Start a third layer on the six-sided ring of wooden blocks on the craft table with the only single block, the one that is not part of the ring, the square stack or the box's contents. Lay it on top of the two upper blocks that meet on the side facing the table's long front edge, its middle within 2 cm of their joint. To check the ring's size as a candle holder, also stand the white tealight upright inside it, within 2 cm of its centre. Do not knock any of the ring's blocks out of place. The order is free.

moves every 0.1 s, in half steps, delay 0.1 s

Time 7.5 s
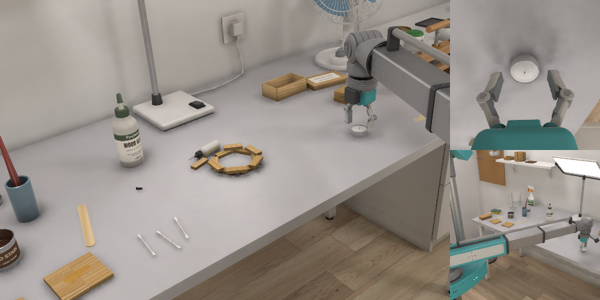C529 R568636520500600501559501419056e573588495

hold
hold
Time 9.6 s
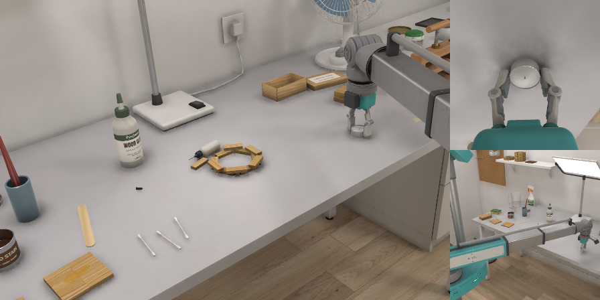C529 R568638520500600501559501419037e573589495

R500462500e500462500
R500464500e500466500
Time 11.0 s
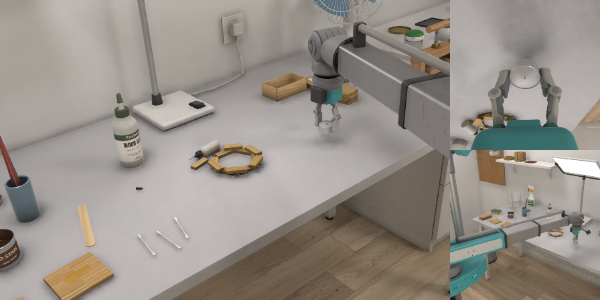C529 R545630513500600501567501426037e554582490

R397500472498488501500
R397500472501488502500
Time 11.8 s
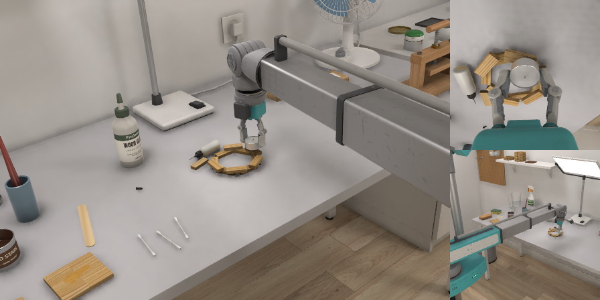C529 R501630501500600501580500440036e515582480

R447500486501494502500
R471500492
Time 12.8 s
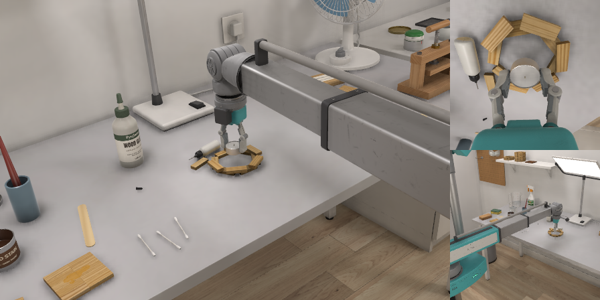C529 R493630497499600501582501443036e505582476

hold
hold
R500510500e498510501
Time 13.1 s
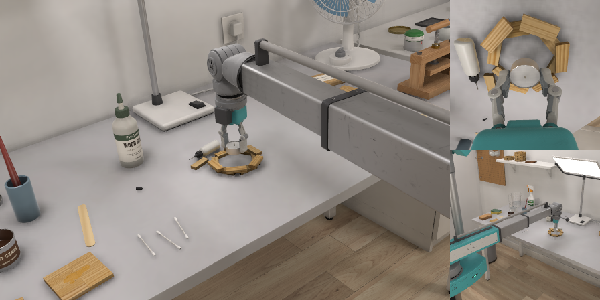C529 R493630498499600501582501443036e505582476

R500524500e498526501
R500536500e498536501
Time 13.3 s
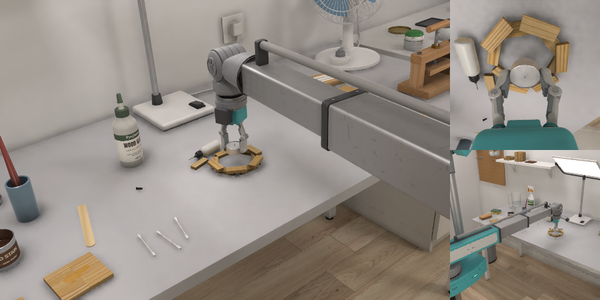C529 R493631498499600501582501443036e505582476

R500536500e498536501
R500524500e498524501
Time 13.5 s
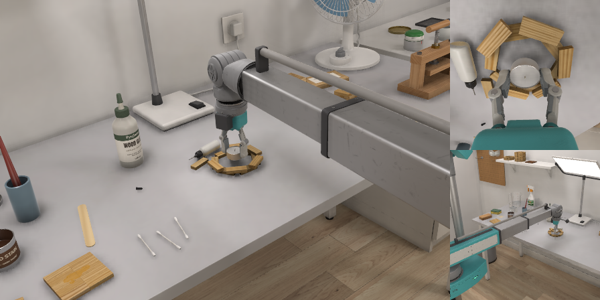C529 R493635498499600501582501443036e505586476

hold
hold
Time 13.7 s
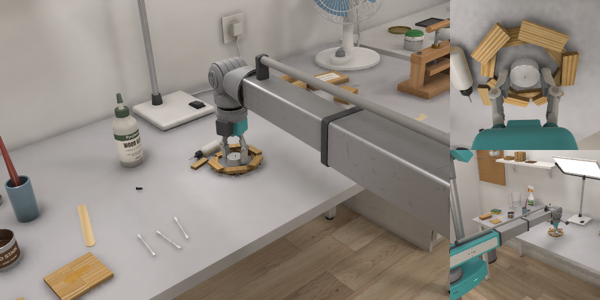C529 R493638498499600501582501443037e505589476

hold
hold
R500500500500498500510
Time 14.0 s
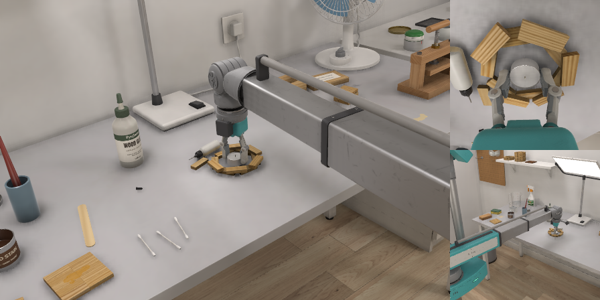C529 R493638498499600501582501443037e505589476

R500500500500498500507
hold
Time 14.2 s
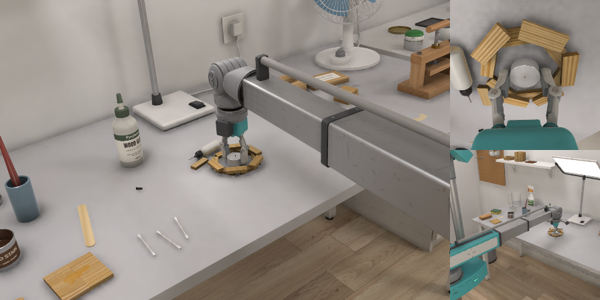C529 R493638498500600501583501444038e505589476

hold
hold
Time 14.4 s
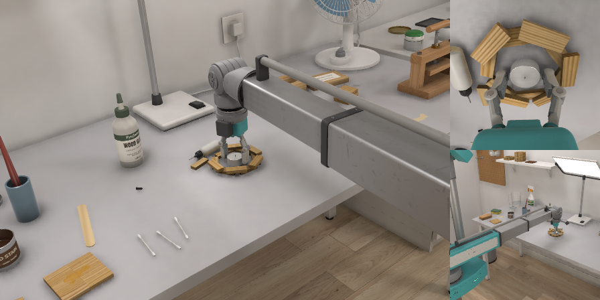C529 R493638498499600501583501444044e505589476

hold
R500494500
R500482500e500482500
R500466500e500468500
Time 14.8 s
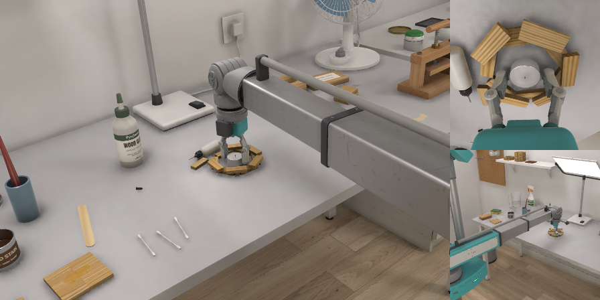C529 R493638498499600501583501444044e505589476

R500460500e500462500
R500468500e500468500
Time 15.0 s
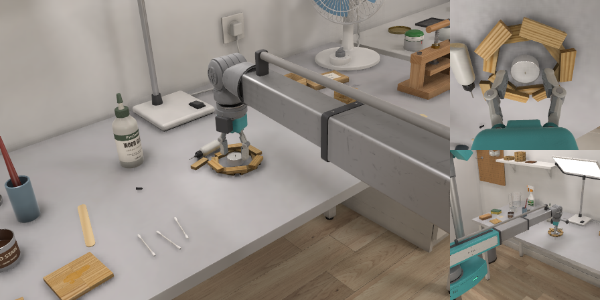C529 R493634498499600501583501444044e505586476

R500484500
hold
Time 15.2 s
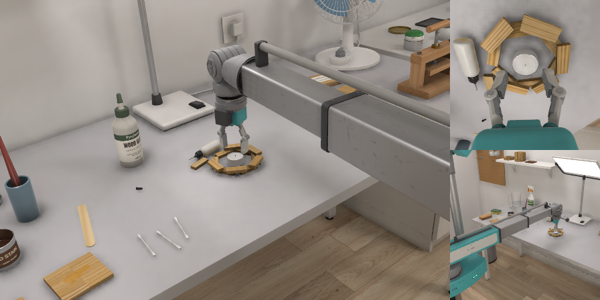C529 R493631498499600501583501444044e505582476

hold
R474502495500504500486
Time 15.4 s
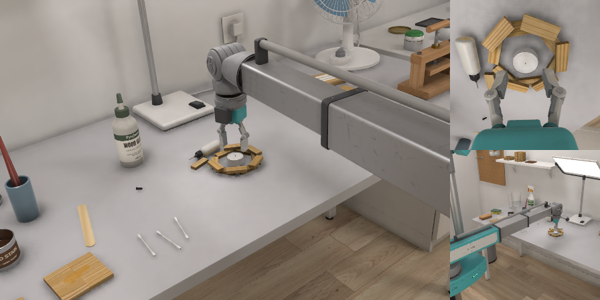C529 R493630498499600501583501444044e505581476

R444500490497506499500
R417500485497508499500
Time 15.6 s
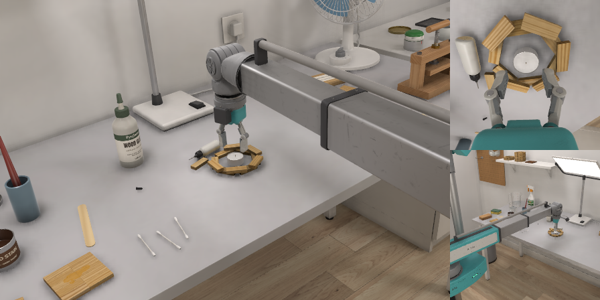C529 R491630497499600501582501443043e504581476

R408498485499510498500
R419500485500510500500
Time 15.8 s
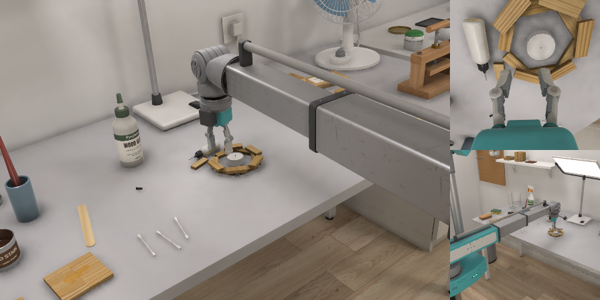C529 R483630496500600500581500441031e496581475

R440500489500506500500
R470500495498504501500
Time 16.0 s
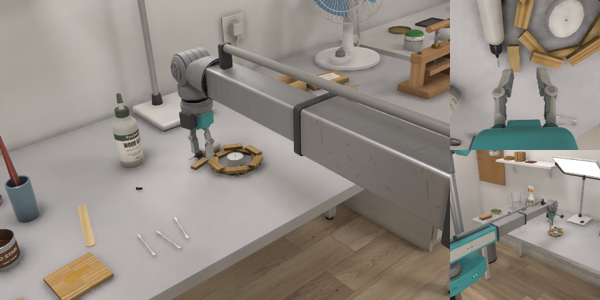C529 R473630494501600500578500438030e487581474

R490500497
R500500500
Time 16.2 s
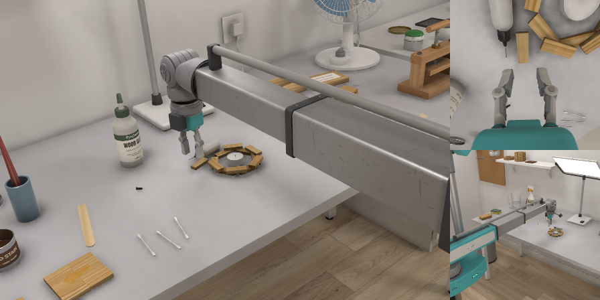C529 R469630493501600500577499437030e483581474

hold
hold
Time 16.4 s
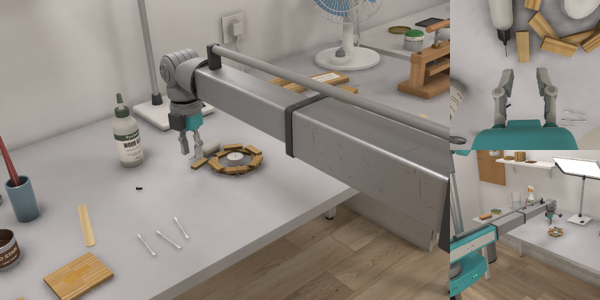C529 R469630493500600499577499436030e483581474

R502510499e502510499
R500526500e502526499
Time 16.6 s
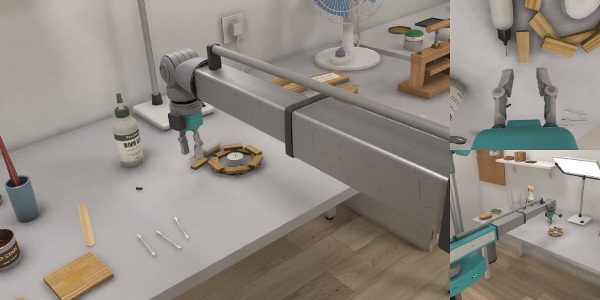C529 R469630493500600499577499436030e483581474

R501538502e500538500
R501538502e500538500
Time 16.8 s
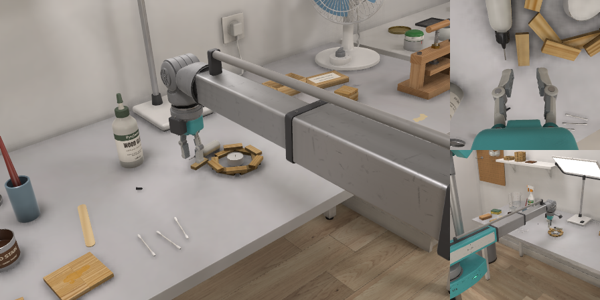C529 R469634493500600499577499436030e483584474

R500526500e501526497
hold
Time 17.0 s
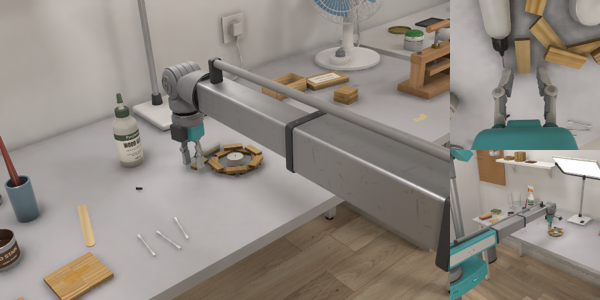C529 R469638494500600499577499436030e483588474

hold
hold
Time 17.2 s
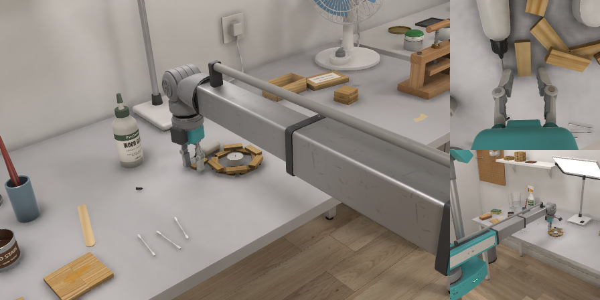C529 R469638493500600499577499436030e483590474

hold
R502500499500500500482
hold
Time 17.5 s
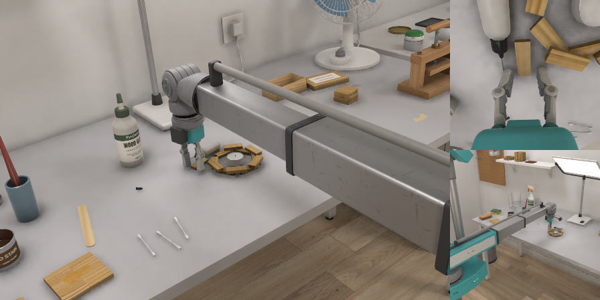C529 R469638493500600499577499436030e483589474

hold
hold
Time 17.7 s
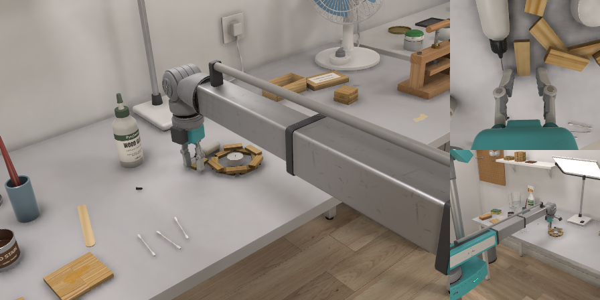C529 R469638493500600499577499436025e483589474

hold
R500500500500500500493
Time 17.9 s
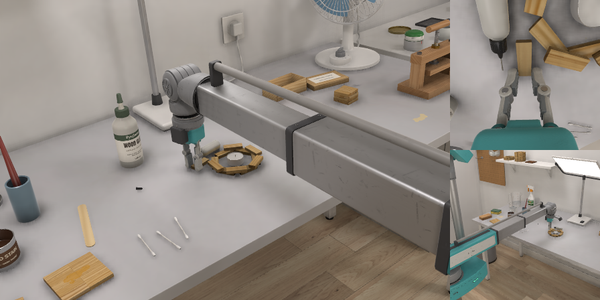C529 R469638493500600499577499436016e483589474

hold
hold
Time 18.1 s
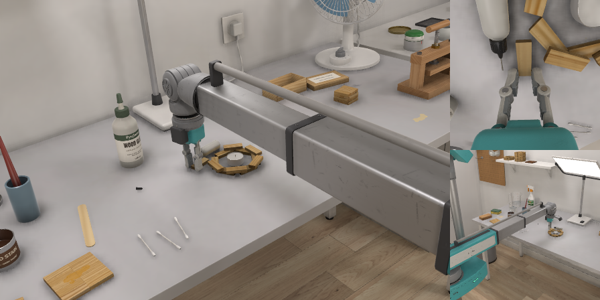C529 R469638493500600499577499436016e483589474

hold
hold
R500496500
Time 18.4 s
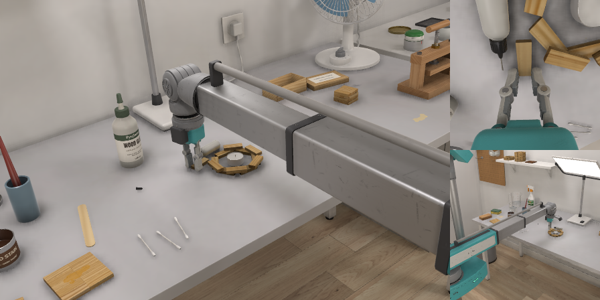C529 R469638493500600499577499436015e483589474

R500484500e499484498
R500468500e500468500
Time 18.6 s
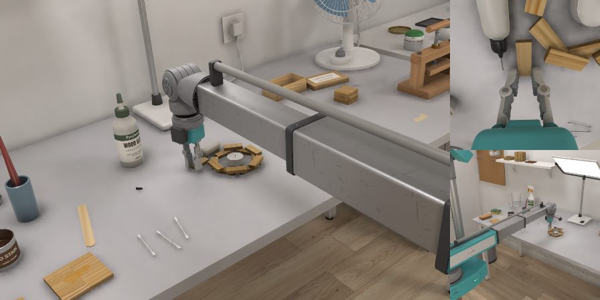C529 R469638493500600499577499436015e483589474

R500458500e500460500
R500462500e500464500
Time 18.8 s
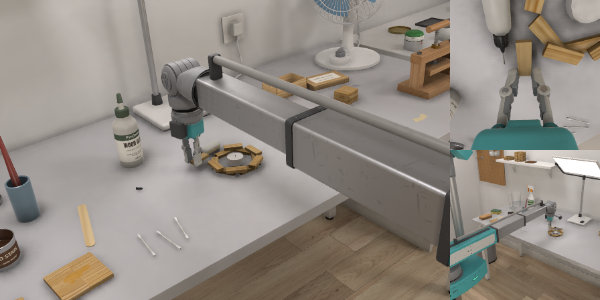C529 R469634493500600499577499436015e483586474

R500478500e499478498
hold
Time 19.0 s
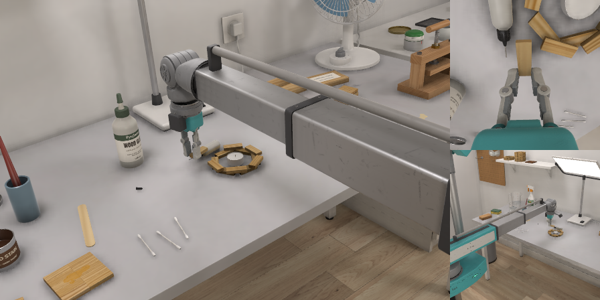C529 R469630493500600499577499436015e483582474

hold
hold
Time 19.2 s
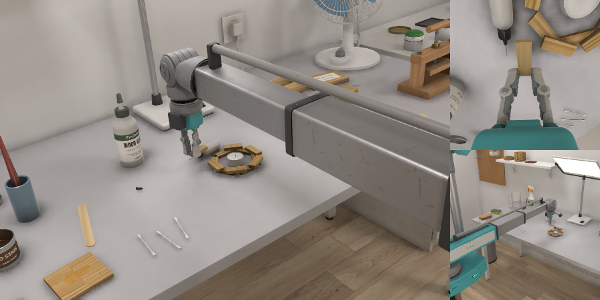C529 R469630493500600499577499436015e483581474

hold
R519500495500506500500
R542500486500512500500
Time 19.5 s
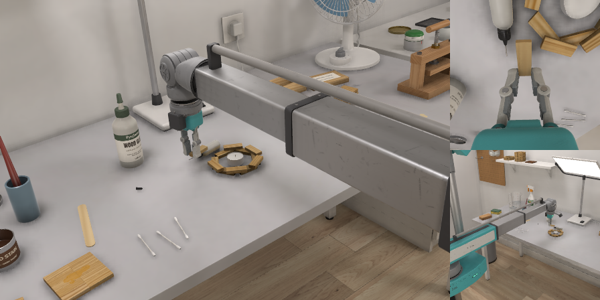C529 R469630493500600499577499436015e483581474

R564498477500520500500
R575500473500526500500
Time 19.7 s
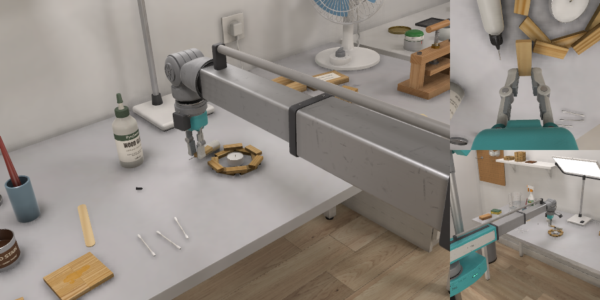C529 R473630492500600499574499433015e487581473

R579500471500526500500
R576500475500524500500
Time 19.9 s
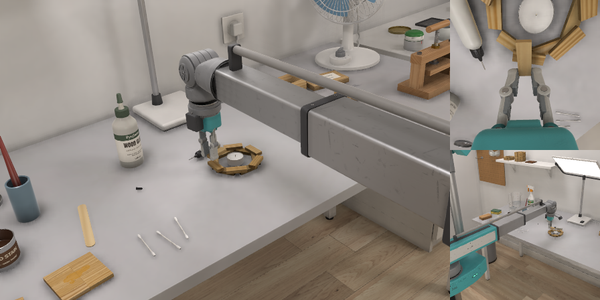C529 R481630489500600499568500426015e495581469

R561500480500520500500
R542500486500514500500
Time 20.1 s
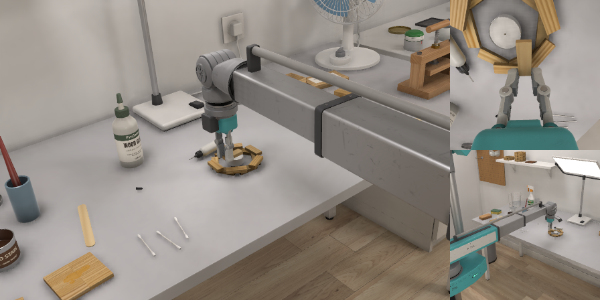C529 R490630486500600500561500420015e503581466

R522500491499508498500
hold
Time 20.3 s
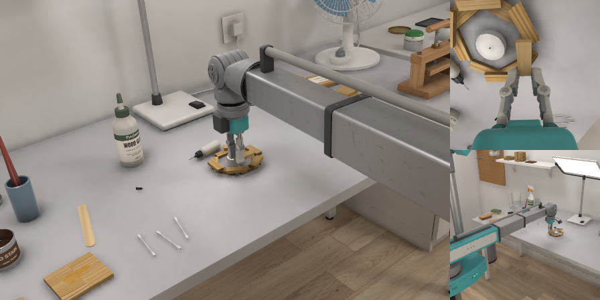C529 R495630484499600500556500417015e507581464

hold
hold
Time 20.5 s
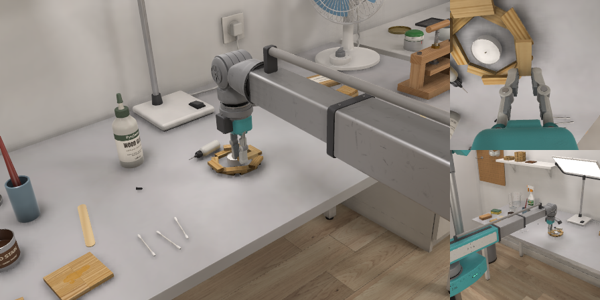C529 R496630484500600499555499416015e508581464

hold
R500508500e500508500
R500520500e502520499
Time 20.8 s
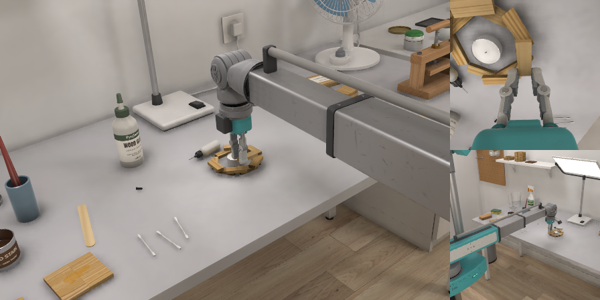C529 R495630484500600499555499416015e508581464

R500526500e502526499
R500518500e502518499
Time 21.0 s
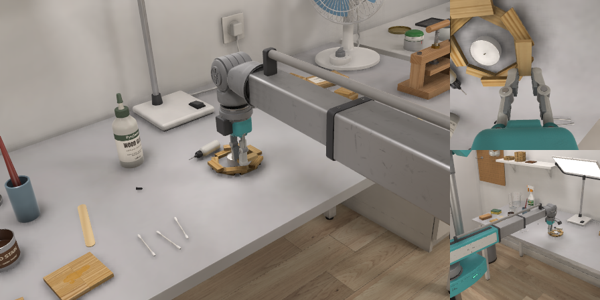C529 R495632484500600499555499416015e508583464

hold
hold
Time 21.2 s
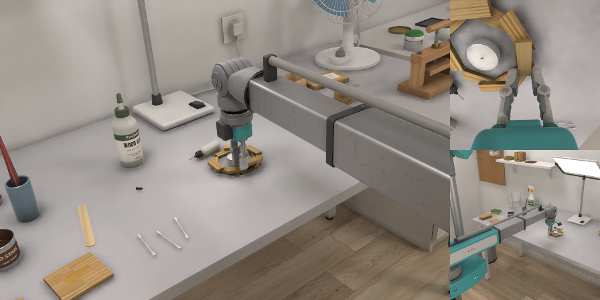C529 R495634484500600499555499416015e508585464

hold
R500500500500500500512
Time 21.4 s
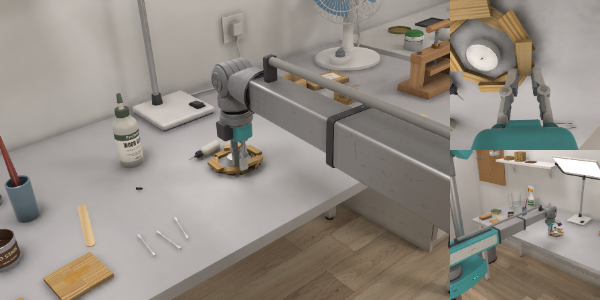C529 R495634484500600499555499416015e508585464

hold
hold
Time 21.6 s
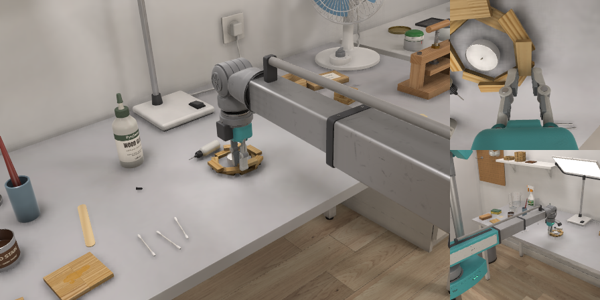C529 R495634484500600499555499416018e508585464

hold
hold
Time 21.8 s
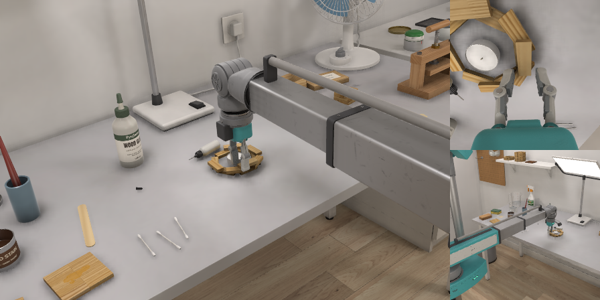C529 R495634484500600499555499416028e508585464

hold
R500498500
R500490500e502490499
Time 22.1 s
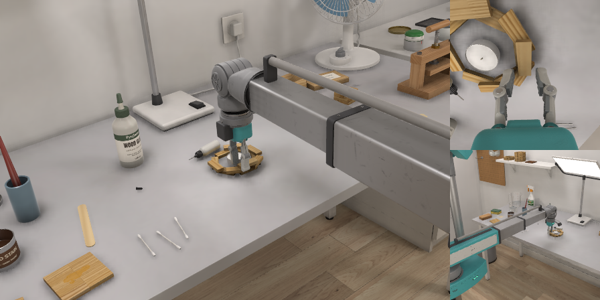C529 R495634484500600499555499416028e508585464

R500474500e502474499
R500456500e502462499
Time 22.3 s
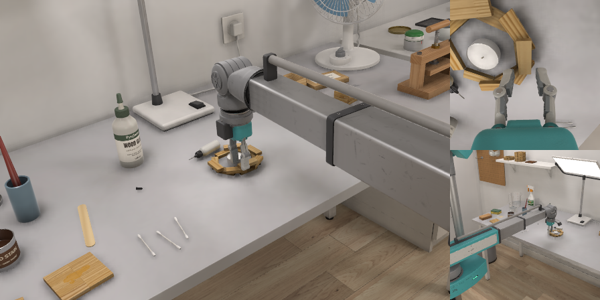C529 R495633484500600499555499416028e508585464

R500444500e502454499
R500440500e502454499
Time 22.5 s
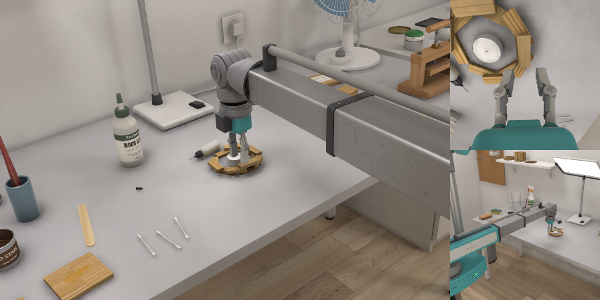C529 R495628484500600499555499416028e508580464

R500442500e502456499
R500442500e502456499
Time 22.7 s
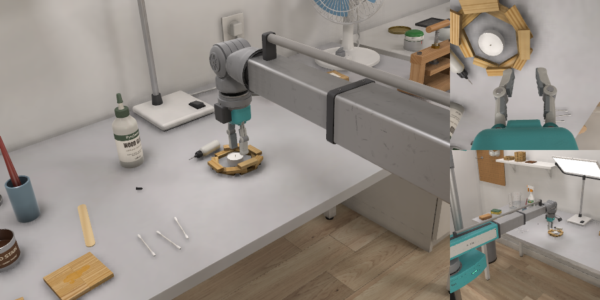C529 R495623484500600499555499416028e508575464

R500448500e501456497
R500462500e501462497
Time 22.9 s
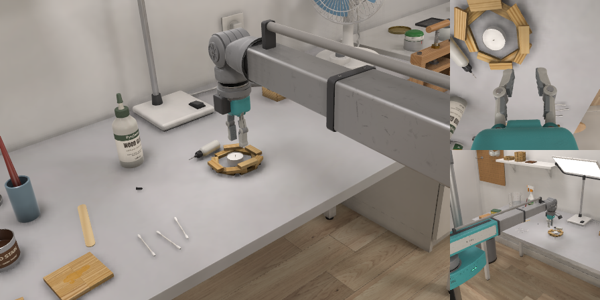C529 R495618484500600499555499416028e508570464

hold
R500496500
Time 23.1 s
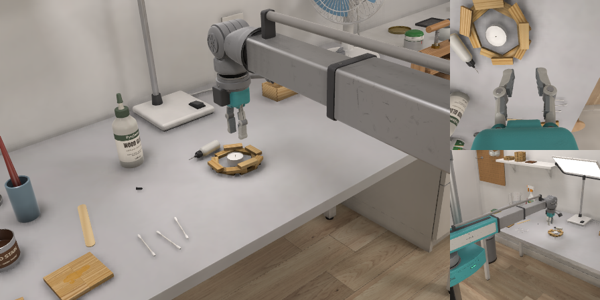C529 R495614484500600499555499416027e508566464

hold
hold
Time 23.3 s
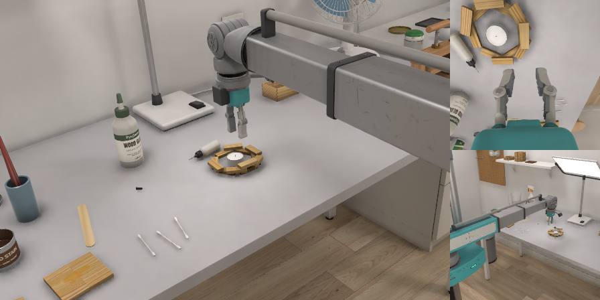C529 R495614484500600499555499416028e508565464

hold
hold
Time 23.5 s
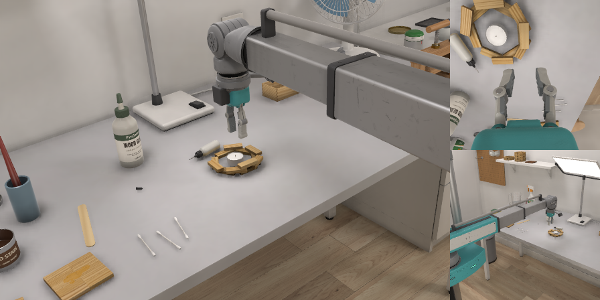C529 R495614484500600499555499416028e508565464

hold
hold
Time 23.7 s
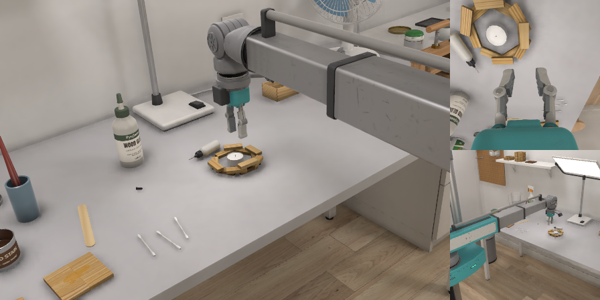C529 R495614484500600499555499416028e508565464

hold
hold
